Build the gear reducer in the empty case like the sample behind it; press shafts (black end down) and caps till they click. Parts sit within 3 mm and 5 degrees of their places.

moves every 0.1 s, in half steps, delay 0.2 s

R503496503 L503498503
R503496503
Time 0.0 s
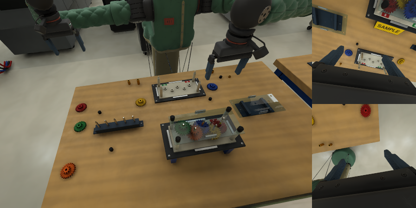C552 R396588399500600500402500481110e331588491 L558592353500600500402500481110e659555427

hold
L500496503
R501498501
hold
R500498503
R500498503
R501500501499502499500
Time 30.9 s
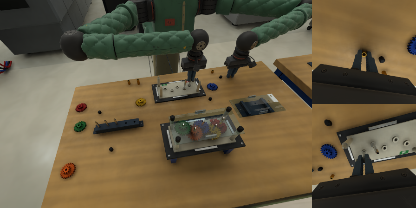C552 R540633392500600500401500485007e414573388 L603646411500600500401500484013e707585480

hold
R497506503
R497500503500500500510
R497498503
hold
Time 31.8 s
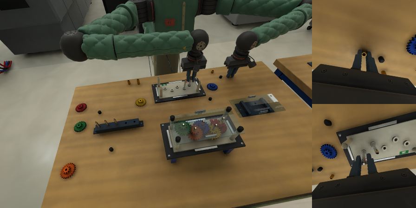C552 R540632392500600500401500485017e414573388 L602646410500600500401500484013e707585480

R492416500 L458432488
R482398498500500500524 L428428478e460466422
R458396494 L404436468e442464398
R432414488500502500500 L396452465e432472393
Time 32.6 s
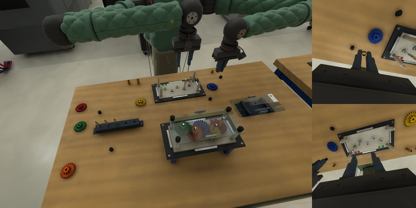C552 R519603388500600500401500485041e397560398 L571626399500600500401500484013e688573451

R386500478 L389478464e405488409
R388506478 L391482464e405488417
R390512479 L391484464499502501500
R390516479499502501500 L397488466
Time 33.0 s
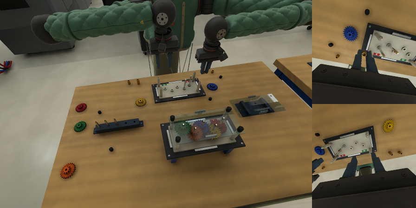C552 R495604383501600500401501486041e376565412 L548622391500600501401501484013e669569432

R391520481 L418498474
R393522479e436530569 L446504483
R396522479501502501500e437526570 L476504493
R393524479 L493500499
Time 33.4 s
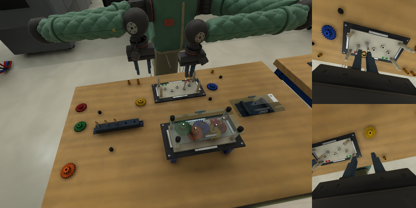C552 R472609378500600500401500487041e361571427 L532622386500600500401500485013e654569421

R393526479
R390530479499502501500
R391528478
R393528479
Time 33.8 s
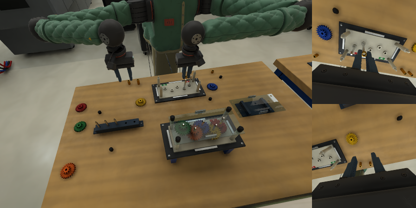C552 R453614374500600500401500488041e349577443 L532622386500600500401500485013e653569421

R393530479 L503498503
R391530481500502500500
R393530479
R394530478499502501500
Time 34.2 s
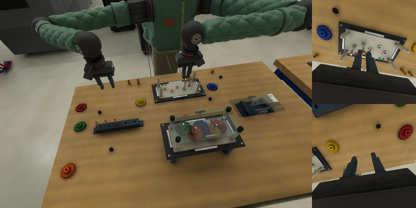C552 R427622368501600500401501489041e341582457 L532622386500600500401500485013e653569421

R393534479
R397534481499502501500
R398538479
R404542482
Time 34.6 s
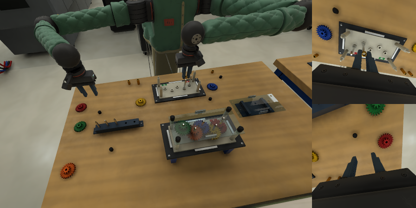C552 R408629364500600500400500490041e336585468 L532622386500600500401500485013e653569421

R428542487
R453534492
R483516497
R494504500
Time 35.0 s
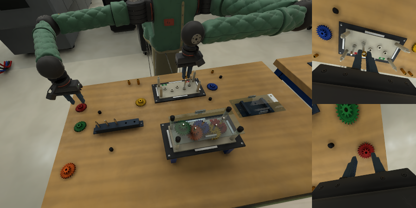C552 R392638361500600500400500490041e335586474 L532622386500600500401500485013e653569421

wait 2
R503496503
hold
R504496504 L503498503
R507494504 L504498504
hold
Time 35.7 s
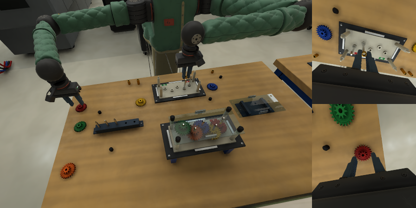C552 R392638361500600499400500490041e335586474 L532622386500600500401500485013e653569421

hold
hold
L501508501
L501518501
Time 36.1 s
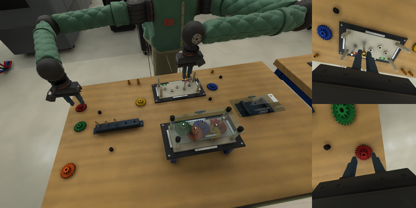C552 R392638361500600499400500490041e335586474 L532622386500600500401500485013e654569421

L503530503
L503538503
L503554503
R503498503 L501566501e492538491
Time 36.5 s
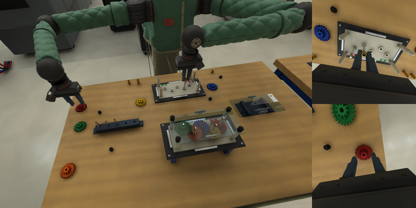C552 R392638361500600499400500490041e335586474 L532628386500600500401500485013e654572421

R503510503 L500560503e493530493
R503522503500502500500 L501542501e490524493
R501526501 L501518501
R500524503
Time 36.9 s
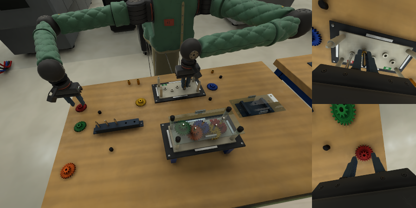C552 R393641361500600500400500491041e335587474 L532641386500600500401500485013e654578420

R501514501
hold
hold
R501496504500500500460 L501498504500500500511
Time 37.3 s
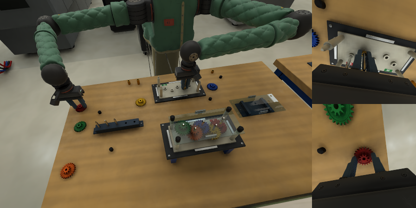C552 R393645361500600500400500491041e335587474 L532641386500600500401500485013e654578420

hold
hold
R501496501 L501498501
hold
hold
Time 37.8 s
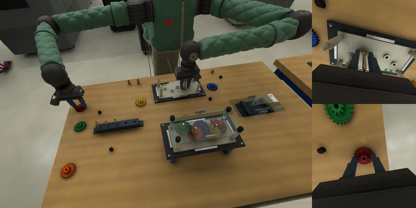C552 R393645361500600500400500491035e335587474 L532641386500600500401500485024e654579420

hold
hold
R503492503 L501492501
R506474503 L501472501
R516452504 L500446503
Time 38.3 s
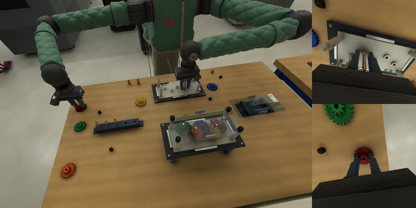C552 R393644361500600500400500491027e335587474 L532641386500600500401500485024e654578420

R545440512 L500416503
R576440518500498500500e513488462 L506400506500500500504e490478498
R600448522 L527404519e515454516
R604458524 L552430536
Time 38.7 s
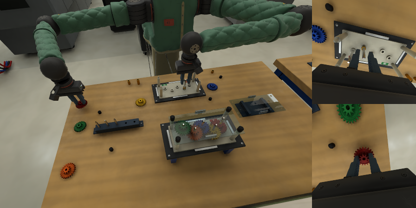C552 R403633363500600499400500490027e335586471 L532624387500600500401500485024e654572421

R609468525500498500500 L576464552
R607470527 L587496563
R607474524e527484437 L593516566
R609476525e532480432 L594516567
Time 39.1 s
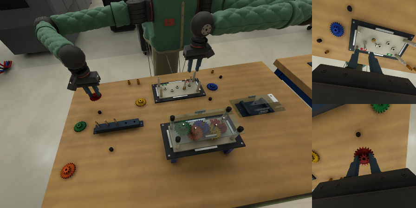C552 R425627368500600499401499490027e339584462 L548618397500600500401500485028e667567431

R609478525501498499500e535482430 L594516567e578516574
R610480527e539488425 L595518569e581520583
R609478525e543484421 L593520566e576520586
R609482525500498500500 L590530563
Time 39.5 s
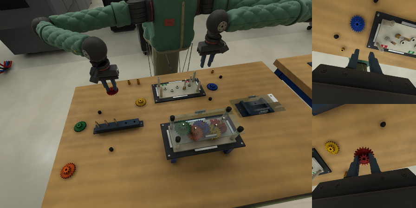C552 R447623373500600500401500489027e345580449 L567622410500600500401500485028e685570447

R610482524 L583546559
R611484525 L573558552
R609484525e564478417 L548558534
R609486525500498500500 L522548517
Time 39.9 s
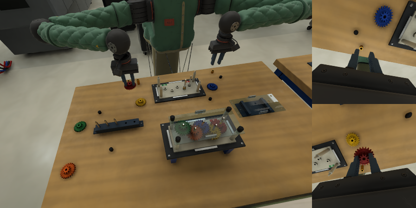C552 R467620377500600500401499488027e355577433 L582631421500600500401500485028e699577466

R609486525 L507528507
R609488525
R610486527500498497500e583480422
R610486527
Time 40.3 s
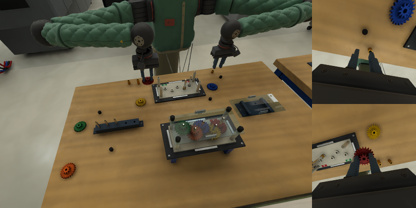C552 R492618382499600500401499487027e369573417 L585638423500600500401500485028e702581469

R611488525500498500500
R611490525500498500500
R611492525e604486432
R610494527e607486437 L499498501
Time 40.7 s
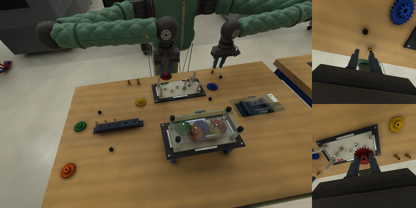C552 R515616387500600500401500486027e388569402 L585638423500600500401500485028e702581469

R607500527500498500500e608490442
R599506524e599498450
R573516518
R542520512
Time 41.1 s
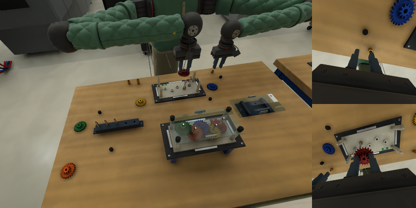C552 R534617391499600500401499485027e409565391 L585638423500600500401500485028e701581469

R515516507
hold
hold
hold
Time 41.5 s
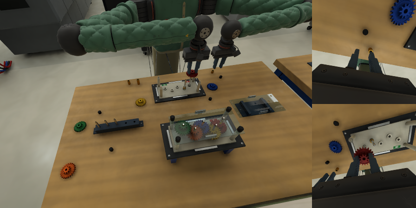C552 R540620392500600500401500485027e415566388 L585638423500600500401500485028e701581469

hold
hold
R496498501
R493498501 L494498500
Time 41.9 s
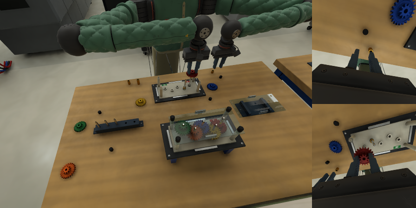C552 R541620392499600500401499485027e415566388 L585638423500600500401500485028e702581469

hold
hold
hold
R499506501
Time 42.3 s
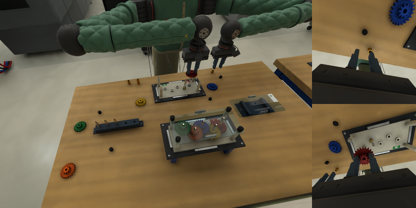C552 R540620392500600500401500485027e414567388 L585638422500600500401500485028e701581469

R499516501
R497522503
R497526503e501514496
R497540500
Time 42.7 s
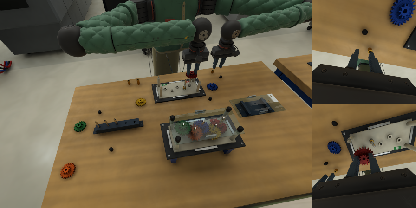C552 R540624392499600500401499485027e414568388 L585638422500600500401500485028e701581469

R497552500
R497556503
R499546501
R499532501
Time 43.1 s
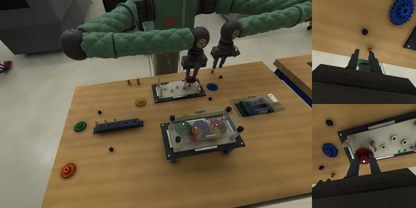C552 R540635392499600500401499485027e414573387 L585638422500600500401500485028e701581469

R499520501
R497510503
R499502501499500499510
R499498501499500499508
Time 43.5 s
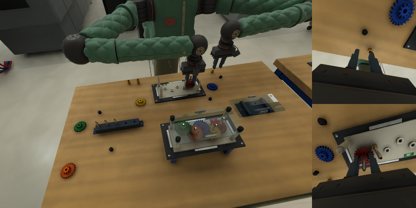C552 R540639392500600500401499485027e415576387 L585638423500600500401500485028e701581469

hold
hold
R496494501 L496496501
R496472501 L487492501
